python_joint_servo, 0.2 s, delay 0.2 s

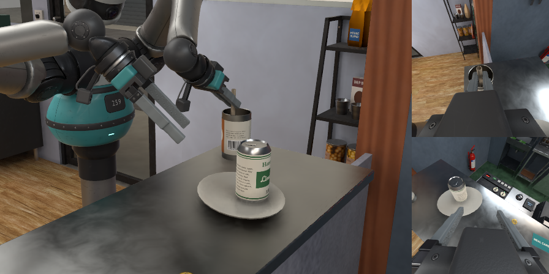R joints -47 109 66 111 -77 58 -173, 468 -219 1418, 59 37 -72, 54 -84 1, 80. L joints 141 -8 -136 96 -55 100 -29, 359 115 1380, 5 81 -59, 100 -6 0, 10. Torso joints 505. Camera 997 -873 1679, -56 77 -31, 81 59 1
right.servo_j([-0.814, 1.895, 1.157, 1.943, -1.344, 1.011, -3.019])
right.gripper.move(0.080)
left.servo_j([2.465, -0.143, -2.368, 1.677, -0.967, 1.738, -0.499])
left.gripper.move(0.010)
torso.move(0.505)

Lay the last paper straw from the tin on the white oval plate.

right.servo_j([-0.813, 1.895, 1.157, 1.945, -1.345, 1.012, -3.017])
left.servo_j([2.503, -0.123, -2.348, 1.659, -0.961, 1.781, -0.540])
left.gripper.move(0.008)
